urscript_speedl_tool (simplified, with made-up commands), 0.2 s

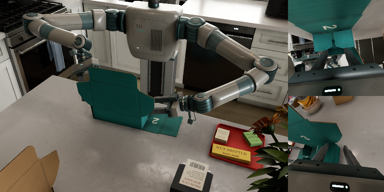R -243 703 980, 17 71 -69, -83 48 28, 64. L 11 723 943, -91 28 29, -30 0 -95, 67. Base. Camera 808, 0 58 82, 100 -1 0

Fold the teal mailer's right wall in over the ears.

right: speedl(in_tool([-0.054, -0.070, 0.079, -0.32, 0.00, -0.23]), a=5)
right: rq_move(128)
left: speedl(in_tool([-0.004, -0.002, -0.002, -0.03, -0.01, -0.06]), a=5)
left: rq_move(121)
set_base([0.000, 0.000, 0.00])
